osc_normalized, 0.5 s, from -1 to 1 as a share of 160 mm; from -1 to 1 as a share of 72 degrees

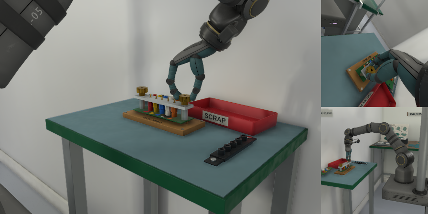R 492 18 74, 0 0 -100, -26 97 0, 19, tips 13 23 104, 21 54 105, 6 55 105. Base. Camera 39 -319 206, 72 64 -27, 67 -74 0

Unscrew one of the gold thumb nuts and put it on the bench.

[-0.002, 0.006, 0.000, 0.000, -0.001, -0.240, 0.49, 0.001, -0.074, 0.015, 0.008, 0.040, 0.009, 0.002, 0.044, 0.014, 0.000, 0.000, 0.000]
